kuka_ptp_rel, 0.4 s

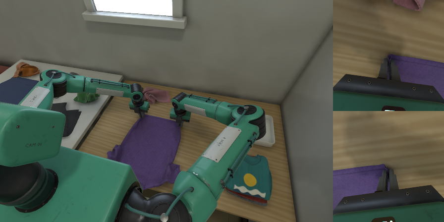R joints 85 29 -113 86 87 -64 58, 621 -155 14, 0 0 -100, 0 -100 0, 6. L joints 84 21 -113 81 88 -65 61, 629 94 14, 0 0 -100, 0 -100 0, 6. Torso joints 627. Base. Camera 35 -288 871, 60 22 -77, 28 -96 -5

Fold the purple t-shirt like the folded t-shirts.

R: PTP_REL {A1 -0.09, A2 -0.61, A3 0.06, A4 -0.20, A5 -0.24, A6 -0.16, A7 0.50}
R: GRIP(6.2)
L: PTP_REL {A1 -0.14, A2 -0.56, A3 0.20, A4 -0.39, A5 -0.04, A6 -0.07, A7 0.25}
L: GRIP(6.6)
